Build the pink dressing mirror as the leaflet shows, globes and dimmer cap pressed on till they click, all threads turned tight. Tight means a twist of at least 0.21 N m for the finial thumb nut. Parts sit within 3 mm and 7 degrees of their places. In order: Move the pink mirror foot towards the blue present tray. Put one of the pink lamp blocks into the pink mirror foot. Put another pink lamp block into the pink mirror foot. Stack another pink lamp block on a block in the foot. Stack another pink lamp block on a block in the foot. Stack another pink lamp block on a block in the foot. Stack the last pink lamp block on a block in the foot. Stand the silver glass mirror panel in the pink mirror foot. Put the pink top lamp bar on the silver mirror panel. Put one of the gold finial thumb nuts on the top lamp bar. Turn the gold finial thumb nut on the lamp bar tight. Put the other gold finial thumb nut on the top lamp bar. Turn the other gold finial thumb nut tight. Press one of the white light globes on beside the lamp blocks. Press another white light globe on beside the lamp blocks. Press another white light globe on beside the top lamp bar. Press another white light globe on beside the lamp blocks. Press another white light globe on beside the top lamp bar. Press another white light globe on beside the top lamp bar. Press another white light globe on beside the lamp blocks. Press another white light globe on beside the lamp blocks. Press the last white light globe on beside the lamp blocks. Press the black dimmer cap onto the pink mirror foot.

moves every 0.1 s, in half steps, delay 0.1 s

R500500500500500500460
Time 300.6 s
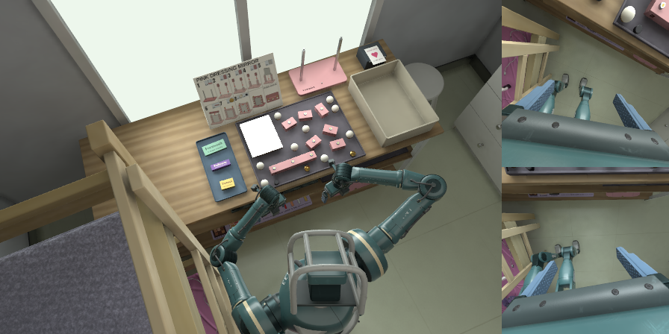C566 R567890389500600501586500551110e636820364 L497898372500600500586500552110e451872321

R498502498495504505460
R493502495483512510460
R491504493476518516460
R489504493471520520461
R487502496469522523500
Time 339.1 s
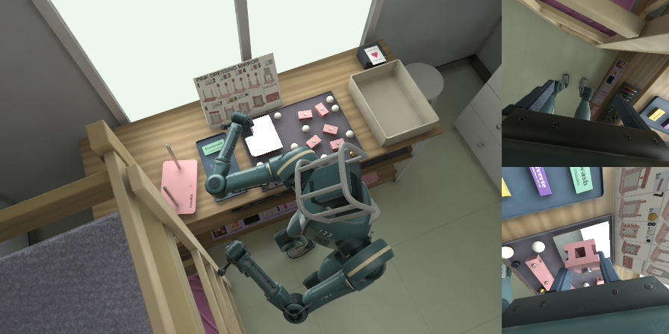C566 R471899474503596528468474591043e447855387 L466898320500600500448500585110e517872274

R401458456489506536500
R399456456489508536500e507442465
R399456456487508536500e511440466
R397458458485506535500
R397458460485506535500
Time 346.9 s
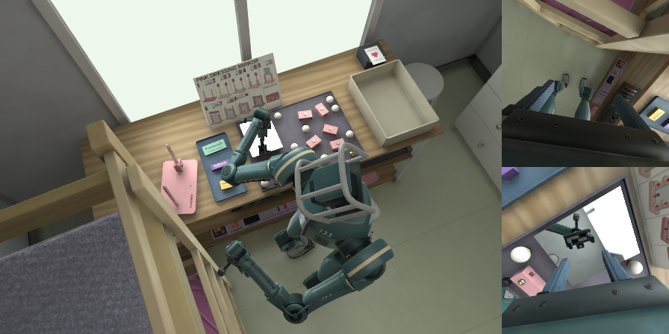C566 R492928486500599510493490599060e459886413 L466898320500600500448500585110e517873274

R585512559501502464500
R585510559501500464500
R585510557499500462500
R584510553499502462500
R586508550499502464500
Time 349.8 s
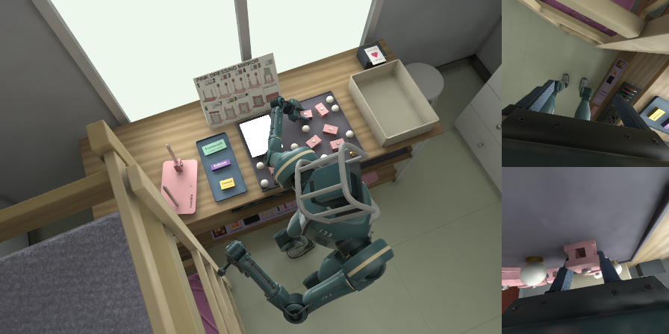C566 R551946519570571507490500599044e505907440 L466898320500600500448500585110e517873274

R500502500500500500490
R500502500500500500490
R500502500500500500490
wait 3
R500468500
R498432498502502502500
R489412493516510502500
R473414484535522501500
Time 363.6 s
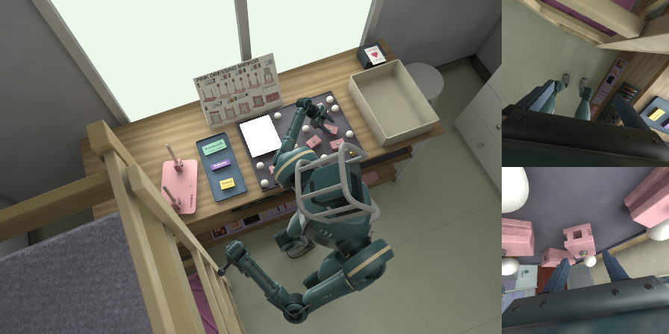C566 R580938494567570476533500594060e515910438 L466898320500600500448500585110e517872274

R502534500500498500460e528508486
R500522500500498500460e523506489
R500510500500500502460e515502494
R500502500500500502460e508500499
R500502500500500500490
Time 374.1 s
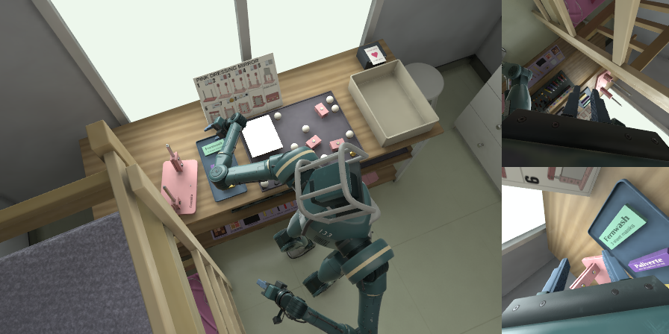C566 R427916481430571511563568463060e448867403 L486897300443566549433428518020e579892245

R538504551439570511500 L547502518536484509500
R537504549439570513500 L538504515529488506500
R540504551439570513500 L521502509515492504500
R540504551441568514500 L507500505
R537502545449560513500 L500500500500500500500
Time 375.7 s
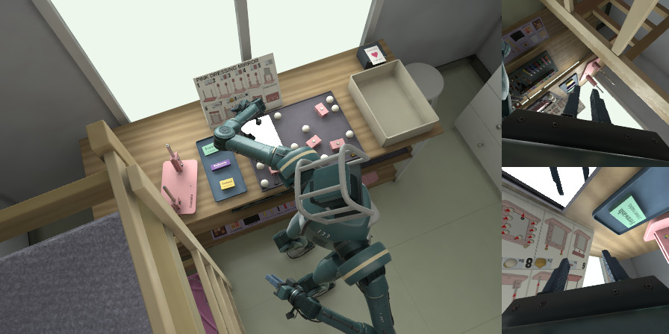C566 R453918508433570523468500405060e455847438 L493897306435546560438422493020e595892245

B512512432
B512512433
B511511438
B509509447
B506507460
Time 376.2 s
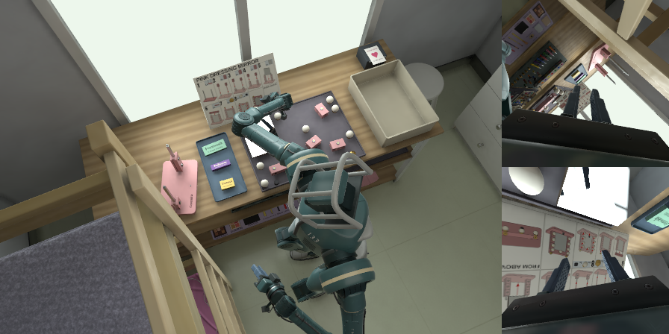C566 R490918521440570539446500416060e475847453 L479897316451546574438422508020e563893232

B504504476
B502502489
B501503488
B501506475
B503509459
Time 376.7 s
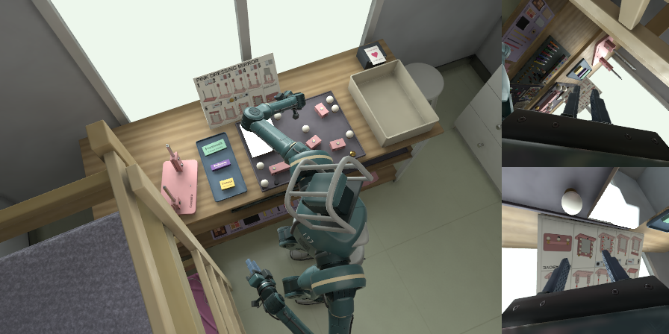C566 R505918524444570544438500421060e483847458 L475897321459546578439422514020e550893229

B505512445
B506515436
B506516432
B506516433
B506514438
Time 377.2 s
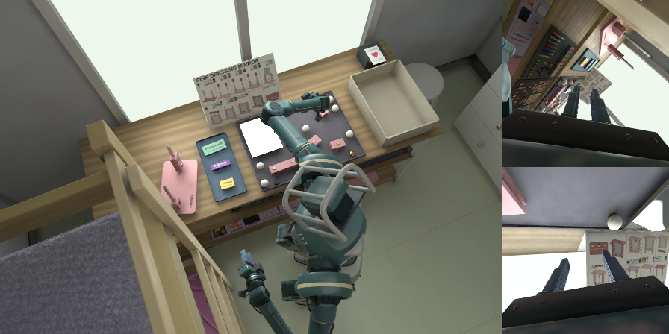C566 R541918524455570555423500436060e506847464 L470897332476546585443422526020e525893226

B505512447
B503509459
B502506474
hold
hold
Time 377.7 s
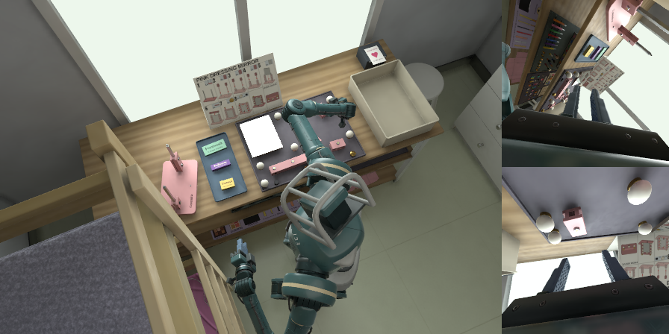C566 R572918518465570562413500451060e527847465 L467897342492546588449422536020e502893228

hold
hold
hold
R500506502
R503532510
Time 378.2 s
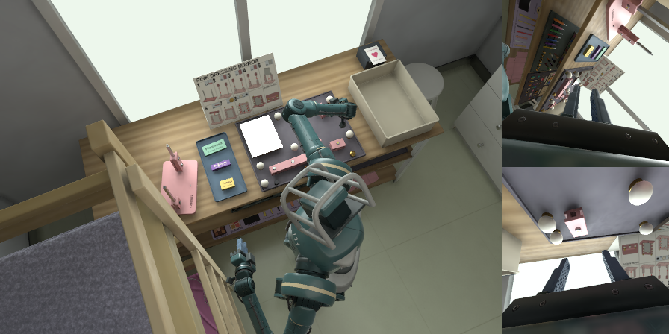C566 R572918518465570562413500451060e526847465 L467897342492546588449422536020e502893228

R505560518
R501570522498498500500
R501564522
R500538514
R501512504
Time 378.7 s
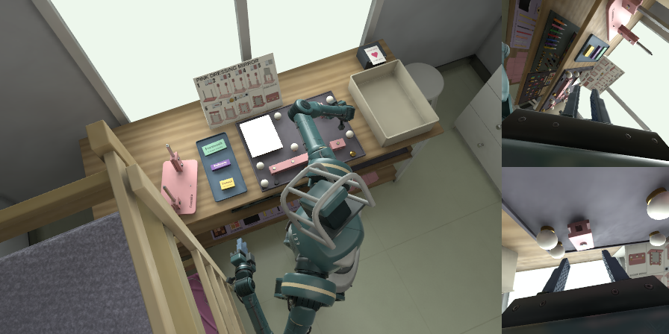C566 R572932523464571561414500450060e534851467 L467897342492546588449422536020e502892228

hold
hold
R490516514
R482530527
R483536525
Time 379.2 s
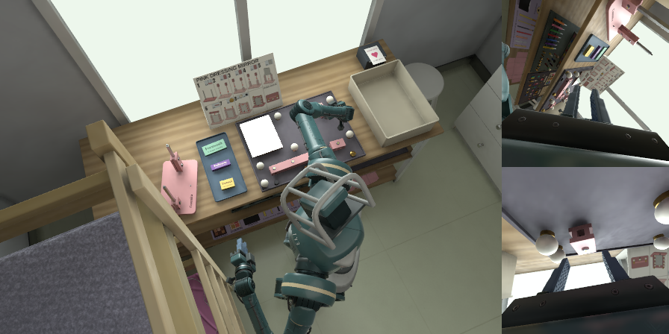C566 R572934523465571561413500450060e535852467 L467897342492546588449422536020e502892228

R488536516
R495536509
R498532502500500500460
R500522500498500500460e501518496
R502510498498500500460e495518495
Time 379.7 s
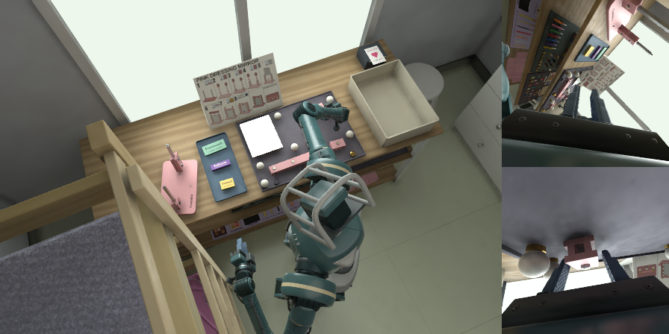C566 R569945528464571561413500450058e539857467 L467897342492546588449422536020e502892228

R500504498500500500460
R500502500500500500490
R500502500500500500490
R500502500500500500490
hold
hold
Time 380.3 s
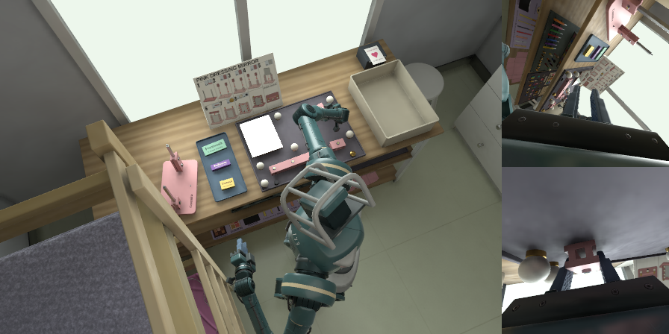C566 R569946528464571561413500450043e539859466 L467897342492546588449422536020e502892228

hold
Re489516493
R500500500e471542482
Re466562473
Re471570466
R500500502e478572461
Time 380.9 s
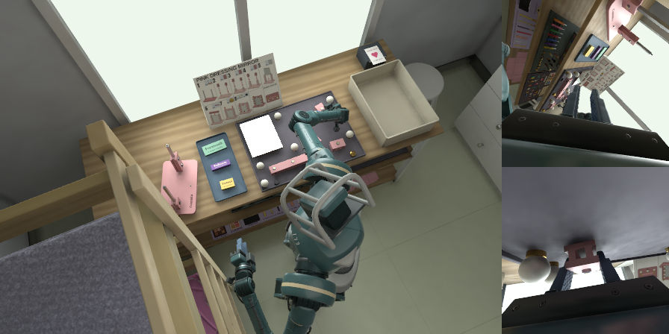C566 R569946528464571561413499450043e534867463 L467897342492546588449422536020e502893228

Re486572458
R500500500502500500500e492570457
Re501568453
Re511568452
R500500502e519564451
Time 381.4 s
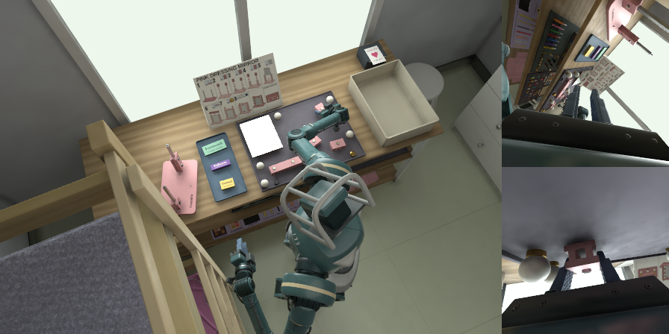C566 R569946528465571561414500450043e531886452 L467897342492546588449422536020e502892228

Re525562452
Re533556451
R500498500e542552452
Re548546453
Re554542456
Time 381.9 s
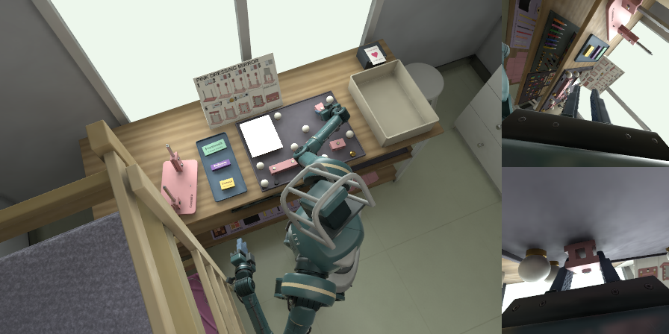C566 R569946528465571561413500450043e539902438 L467897342492546588449422536020e502892228

Re561534457
R500496500e565528460
R500470500e553518472
R498438498502498500500e527506492
R481416493505486491500e508500499
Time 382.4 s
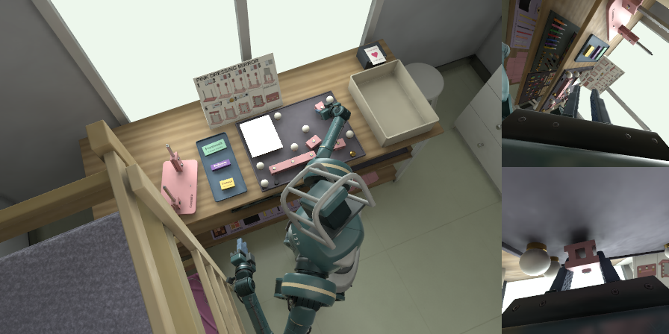C566 R569942528465571561413500450043e554911428 L467897342492546588449422536020e502893228

R462412485511470480500e505502495
R436428473520450471500
R416446462529434462500
R405456455532428457500
R402458453535428459500
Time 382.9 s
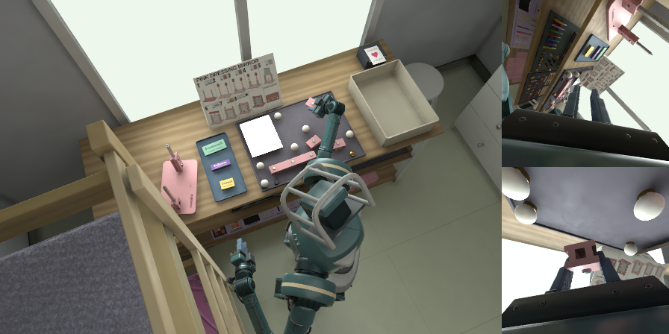C566 R553922521459570558445531423043e557913424 L467897342492546588449422536020e502893228

R404460451535428461500
R404462449535430461500
R404462449535432463500e535500489
R406464447536432467500
R408464447536434469500
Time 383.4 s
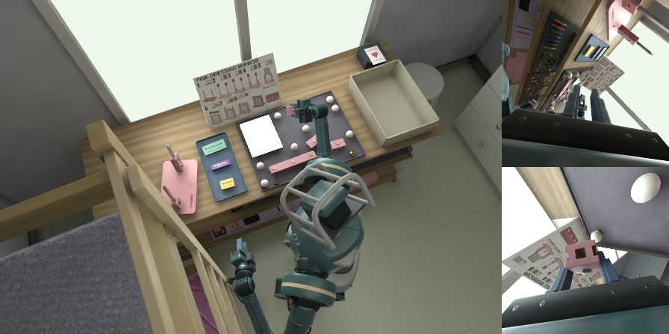C566 R527912507449570550516565426043e564914417 L467897342492546588449422536020e502893228

R407464445538436470500
R407466443536438473500
R407466443535440473500
R409466442535442475500
R409468440535444479500
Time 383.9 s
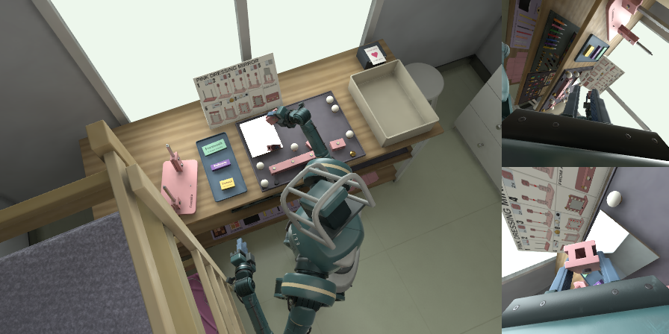C566 R502902491441569542566571476043e570912421 L467897342492546588449422536020e502893228

R410468438534446481500
R410468436534448481500
R410470436532450483500
R412470436530452486500
R412470436529454488500
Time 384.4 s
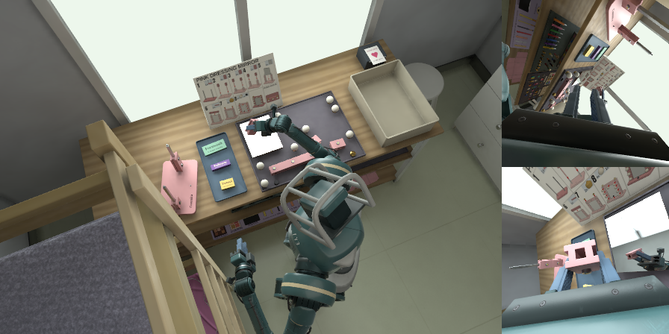C566 R479895476436569534577557528043e567906434 L467897342492546588449422536020e502893228

R412470434527456488500
R414470434525458490500
R414470434525460490500
R413470432523462493500
R415470431521464493500
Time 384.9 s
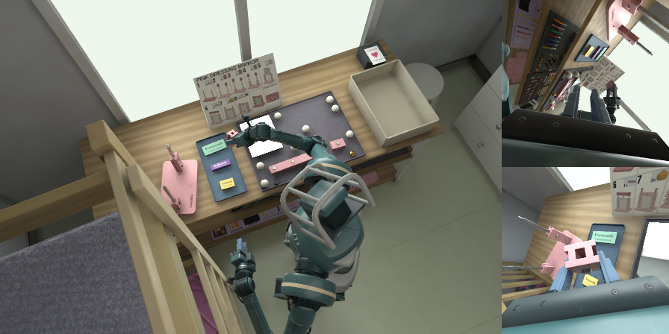C566 R453887455432569524560533573043e552897447 L467897342492546588449422536020e502893228

R415470431520466495500
R415470429518468495500
R415470427516470496500
R415470427516470498500
R417470427514472498500
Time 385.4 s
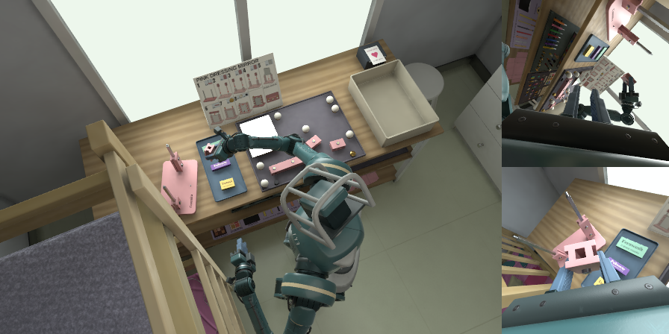C566 R431879435430570515535516592043e527889447 L467897342492546588449422536020e502893228

R417470427512474498500
R417470425510476499500
R419470425510478499500
R419470425508480499500
R419470425506480499500
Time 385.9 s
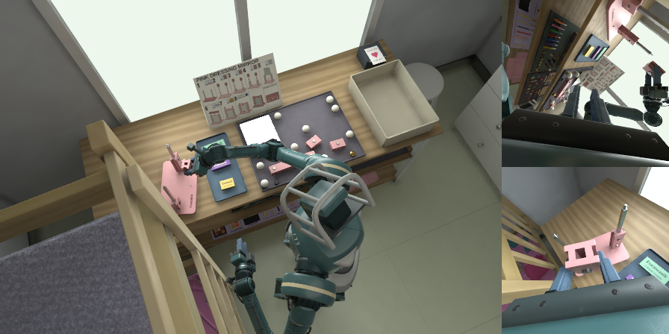C566 R411873417430571507515505599043e504880437 L467897342492546588449422536020e502893228

R428472432504482501500
R439476442502486502500
R463484465
R486492486500498500500
hold
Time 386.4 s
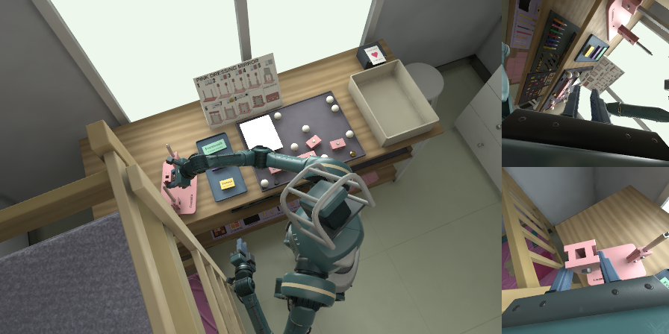C566 R394867401430571500501500600043e490871425 L467897342492546588449422536020e502893228

hold
R474508502500502502500
R450518503
R452524501500500502500
R468526501
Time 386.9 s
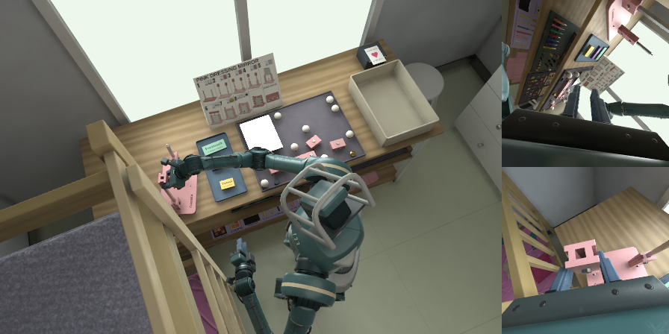C566 R387869401429571501501500600043e488869422 L467897342492546588449422536020e502893228

R486528500
R496530501
R500530502
R500528502
R500518500
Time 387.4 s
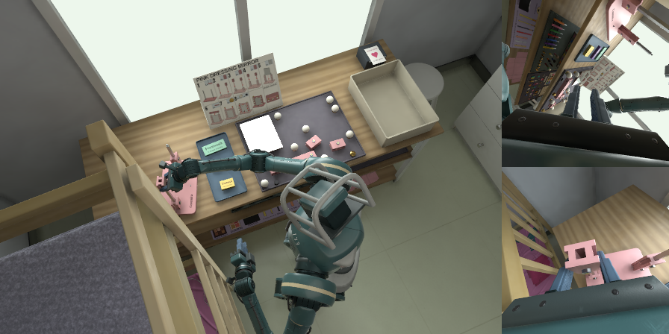C566 R384877401429570501501500600043e488871420 L467897342492546588449422536020e502893228

hold
hold
hold
R502532500
R502568500
R502590502
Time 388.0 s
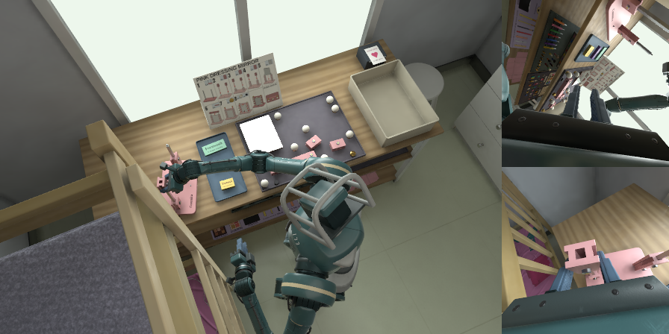C566 R384881401428570501501500600043e489873420 L467897342492546588449422536020e502893228

R502592502
R502596502
R502598500
R502592500
R502580500
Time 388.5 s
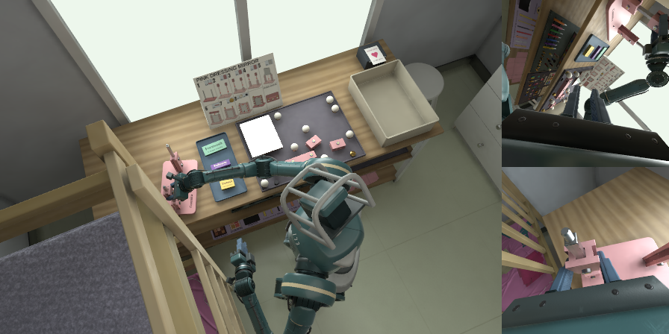C566 R384906401429570501501500600043e494884418 L467897342492546588449422536020e502893228

R502562500
R502544500
R502522500
R502506500
hold
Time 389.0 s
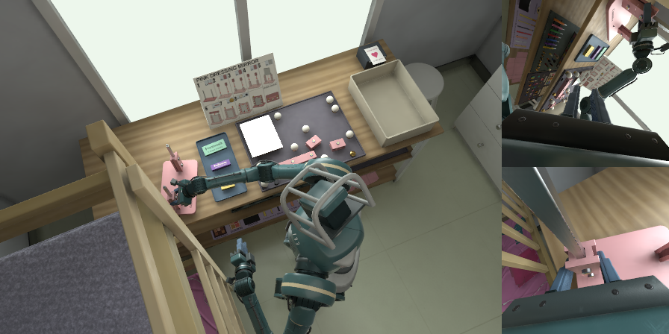C566 R384921401429570501501500600043e497888416 L467897342492546588449422536020e502893228

hold
R502502502500502500517
hold
R500502500
hold
hold
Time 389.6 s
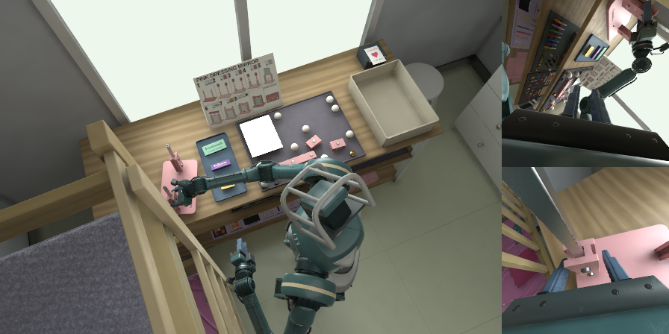C566 R384922401429570501502500600060e497888415 L467897342492546588449422536020e502893228

hold
R518492499e513506518 L498488512506500501500
R548480499 L495470533517498506500
R576476507492502499500 L493452549527496508500
R590480520477510495500 L490438558534496509500
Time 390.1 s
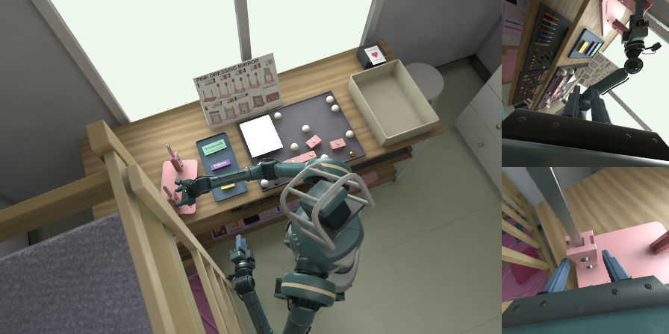C566 R391919401428570501502500600060e500890419 L466892346490538592451418529020e501895231

R596486533462518491500 L488428556536496511500
R597492543452524487500 L487422550538496511500
R596498551445530482500 L488412542538496511500
R594500553440532478500 L488404532538498509500
R593502555440534476500 L487396520537498507500
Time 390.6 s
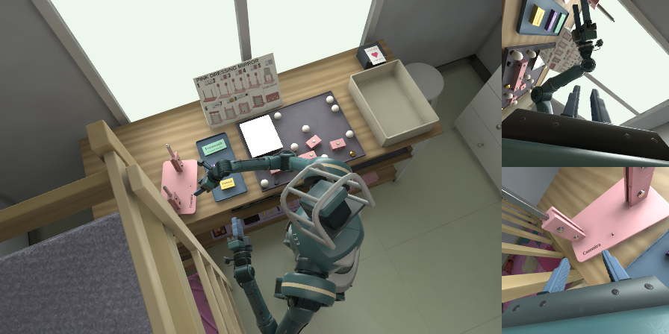C566 R416916412435575486524538589060e520899432 L463871360484504599459409497020e500906246

R593502559441536472500 L485390510537496507500
R591504560441538468500 L484384498535496507500
R590504562440538464500 L484384486533496503500
R590506562442538460500 L482388472531496502500
R590506564445540455500 L480392460530496500500
